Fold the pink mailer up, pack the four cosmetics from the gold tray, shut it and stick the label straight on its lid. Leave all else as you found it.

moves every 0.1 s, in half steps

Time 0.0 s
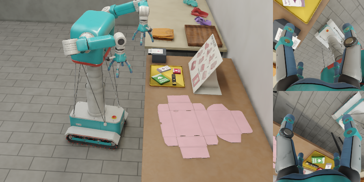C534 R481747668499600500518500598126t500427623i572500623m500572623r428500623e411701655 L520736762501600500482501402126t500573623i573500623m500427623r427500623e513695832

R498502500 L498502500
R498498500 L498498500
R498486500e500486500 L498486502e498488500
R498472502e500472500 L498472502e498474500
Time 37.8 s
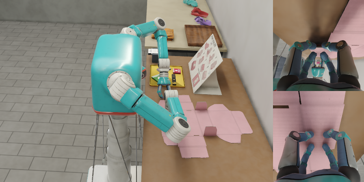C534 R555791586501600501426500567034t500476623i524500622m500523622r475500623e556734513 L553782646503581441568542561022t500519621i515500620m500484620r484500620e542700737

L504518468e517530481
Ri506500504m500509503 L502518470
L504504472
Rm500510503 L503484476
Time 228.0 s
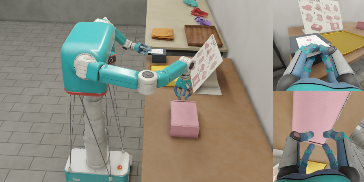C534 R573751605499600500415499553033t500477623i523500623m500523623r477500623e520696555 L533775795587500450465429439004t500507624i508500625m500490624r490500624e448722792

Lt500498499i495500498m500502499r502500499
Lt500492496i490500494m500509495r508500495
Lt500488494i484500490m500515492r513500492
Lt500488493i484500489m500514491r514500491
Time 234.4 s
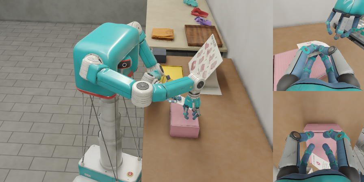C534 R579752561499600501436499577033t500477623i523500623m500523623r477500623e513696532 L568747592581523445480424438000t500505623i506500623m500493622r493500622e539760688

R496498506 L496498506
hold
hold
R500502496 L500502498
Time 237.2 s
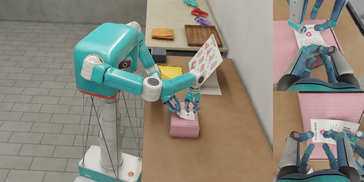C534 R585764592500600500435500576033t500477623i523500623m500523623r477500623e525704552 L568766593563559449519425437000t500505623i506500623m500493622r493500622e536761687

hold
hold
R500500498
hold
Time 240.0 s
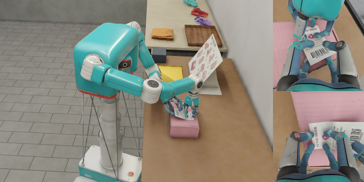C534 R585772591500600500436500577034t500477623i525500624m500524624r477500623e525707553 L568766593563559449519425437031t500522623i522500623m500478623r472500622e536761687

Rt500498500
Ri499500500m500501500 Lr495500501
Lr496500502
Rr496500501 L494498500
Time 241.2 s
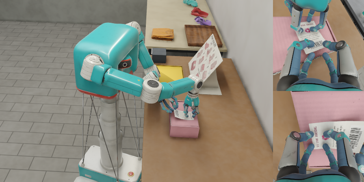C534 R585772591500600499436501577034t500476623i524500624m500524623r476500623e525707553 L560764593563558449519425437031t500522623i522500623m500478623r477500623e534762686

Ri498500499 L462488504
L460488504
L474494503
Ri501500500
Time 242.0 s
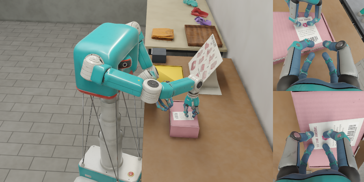C534 R585772591500600499436501577034t500477623i523500623m500524623r476500623e525707553 L554761594563558449519425437031t500522623i522500623m500478623r478500623e532762685

hold
R498510502502502500500m500500499
R498510500502506500500t500499500r499500502
R498510500502506502500
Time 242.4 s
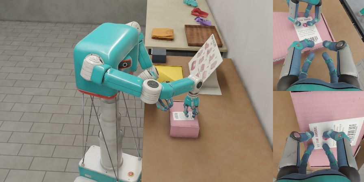C534 R585772591501600500438501578034t500476623i523500623m500523623r475500624e524707552 L554761594563558449519425437031t500522623i522500623m500478623r478500623e532762685

R498510500500506502500r500500501
R496510500500508502500m500500501
R496510498500506502500
R496510498500506502500
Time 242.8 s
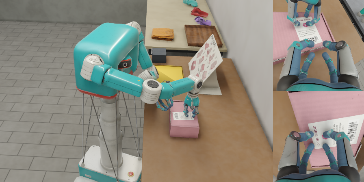C534 R585772592501600500441500581035t500476623i523500623m500524623r476500624e524707552 L554761594563558449519425437031t500522623i522500623m500478623r478500623e532762685

hold
Rr499500500
Rt500501500
hold
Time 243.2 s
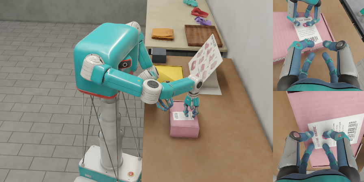C534 R585772592501600500442500582034t500476623i523500623m500524623r476500623e524708552 L554761594563558449519425437031t500522623i522500623m500478623r478500623e532762685

hold
L508504496516510501500t500492500i492500500m500508500r509500500
L516506493534522502500t500495499i496500499m500504499r505500498e559458479
L521506491540526502500t500486494i481500491m500520491r520500490e584438475
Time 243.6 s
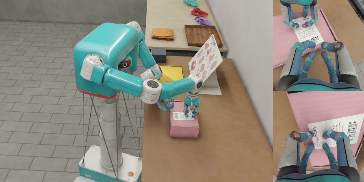C534 R585772592501600500442500582034t500477623i523500623m500524623r476500623e524708553 L556762593557567453512436424021t500517623i517500622m500482623r483500623e538758683

R498508498 L521506491540526504500t500495500i496500500m500505500r505500500e582428474
L519506491540526504500t500498501m500501502r501500502e572424472
Rr501500500 L519506491540526502500t500501503i504500504m500497504r496500504e564420471
Rm500500499 L519508491540526502500t500500501i500500501m500500501r500500501e556418471
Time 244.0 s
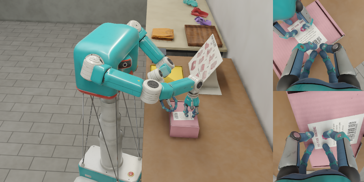C534 R585772592501600500442500582033t500477623i523500623m500524623r476500623e524708553 L561764591548581465497462408013t500513623i513500622m500487623r487500622e554742677

L521508491538524504500t500487493i482500490m500518489r518500489e544420470
R496506498 L518512493528518504500t500499500i498500500m500502500r502500500e527440477
L518516497518510501500t500493496i490500494m500511494r510500494e517462487
Rt500499501m500500501 L516520499508506500500t500492496i488500493m500513493r512500493e512476495
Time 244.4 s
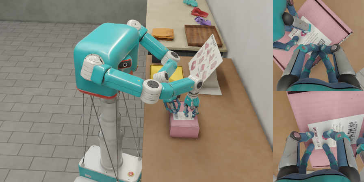C534 R585772591501600500442500582033t500477623i523500623m500523622r476500623e524708552 L565767590543587476486480403002t500508621i507500620m500493620r493500620e561729672

L514522499t500499500i499500500m500502500r501500500e512480501
L508522498500500500500t500501501i501500501m500499501r499500501e508484500
R496504500t500498501 L502518500t500504502i504500503m500496502r495500503e506488498
L500512500
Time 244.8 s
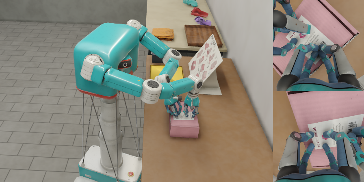C534 R585772591501600500442500582033t500477623i523500623m500523623r477500623e524707552 L567771590543587476486480403006t500510622i509500622m500491622r491500622e563725672

Lm500498501
Lr499500501
Lm500499501
Rt500498500
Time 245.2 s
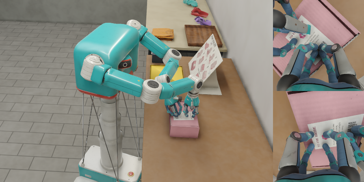C534 R585772591500600500442500582033t500477623i523500623m500523623r477500623e524707552 L567771590543587476486480403009t500511623i510500623m500489623r489500623e563725672

L498502502
L498504502e506488500
Rt500498501 L498504504r499500501e508482500
L500504504e508484502
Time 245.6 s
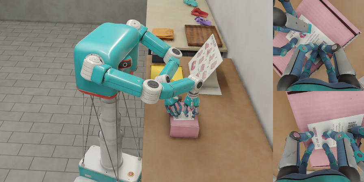C534 R585772591500600500442500582034t500476623i523500623m500523623r477500623e524707552 L567771591543587476486480403009t500511623i510500623m500489623r490500623e564723672

L500504506r498500501e508486502
L500504508r497500501e508486502
L500504508e508486502
L500504506e508486502
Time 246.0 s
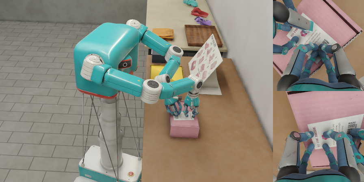C534 R585772591500600500442500582034t500476623i523500623m500523623r477500623e524707552 L567771592543587476486480403008t500511623i510500623m500490623r491500622e565720673

L500502504r496500502
Lr495500502
hold
Lr495500502
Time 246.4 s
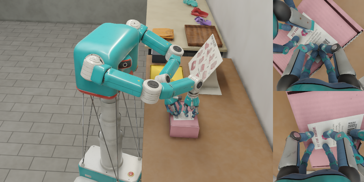C534 R585772591500600500442500582034t500476623i523500623m500523623r477500623e524707552 L567771592543587476486480403008t500511623i510500623m500489623r490500622e566719673

L498504502
Rt500498500 L498506502
Lr494500503
L498508504
L500508506
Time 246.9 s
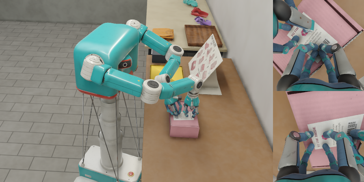C534 R585772591500600500442500582035t500475623i523500623m500523623r476500623e524708552 L567771592543587476486480403008t500511623i510500623m500490623r491500622e566719673

L500508508
Rt500500501 L500508508m500498501r492500504
L500508508
Lm500497501r491500504
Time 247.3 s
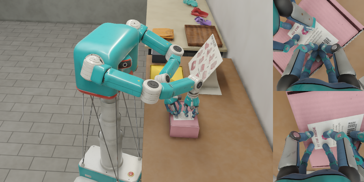C534 R585772591500600500442500582034t500476623i523500623m500523623r476500623e524708552 L567771593543587476486480403008t500511623i510500623m500490623r491500622e567719674

L502508506
Lr490500504
Rt500501500
Lm500497502r489500505
L500504504
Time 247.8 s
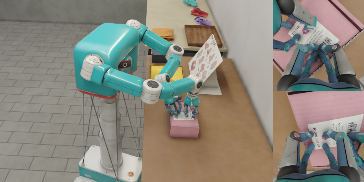C534 R585772591501600500442501582034t500476624i523500623m500523623r477500623e524707552 L567771594543587476486480403008t500511623i510500623m500490623r491500622e567719675

L493492510502502500500
L489480519502504500500m500497501r489500504
R498498502 L497478546500512500500m500500499r491500503
R496492502 L508486573498522500500m500501499r502500499e542460578
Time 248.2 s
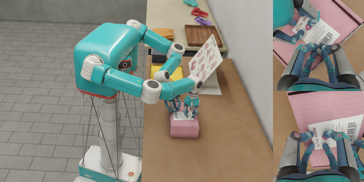C534 R585771591500600500442500582033t500477623i523500623m500523623r476500623e525707552 L566767599542587475482481404011t500511623i510500623m500487624r481500627e570717680

R492490502 L519498587500526500500m500502499r507500497e545430589
R486494497 L523504587500526500500r508500497e537416588
R488504495 L518510569500520500500e522434569
R494512500 L513516547500514500500e511458547
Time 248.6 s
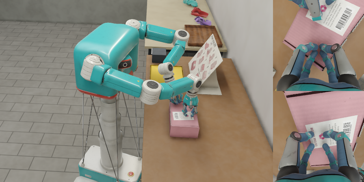C534 R583770591500600500442500582033t500477624i523500623m500523623r477500623e524707550 L570768616537587467464480409009t500511623i510500623m500489623r487500624e577702698

R498514502 L509520525e505478520
R498512500 L504524508r501500499e502488500
R494508500 Le500490492
R490508501t500499500 L500508500502500500500
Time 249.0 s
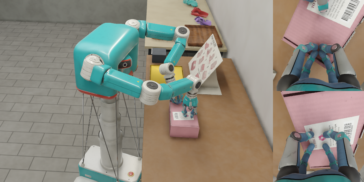C534 R583772591501600500442500582033t500477623i523500623m500523623r477500623e524708550 L571771619536587466461480410008t500511623i510500623m500489623r491500622e578699700

R482508501
R476508501r499500500 Lm500499501r497500502
R472508500 Lr496500502
R472508502 L498504500m500498501
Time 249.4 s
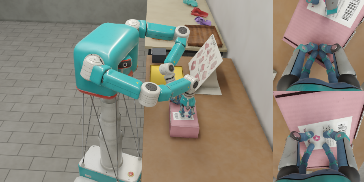C534 R579772591501600500442501582034t500476623i523500623m500523623r476500623e522708547 L571771620535587466461481410008t500511623i510500623m500490622r491500622e578698699

R472508502 Lr495500502
R472508502 Lm500498501
R470508500 Lm500497502r494500503
R470508500
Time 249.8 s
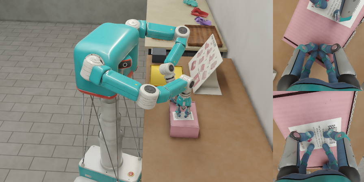C534 R573772592501600500442501582034t500476623i523500623m500523623r476500623e520709543 L571771620535587466461481410008t500511623i510500623m500490622r491500622e578698699

R472508502
R472508502 L498504500r493500503
R474508503r501500500
R476508501m500501499 Lm500496501r493500503
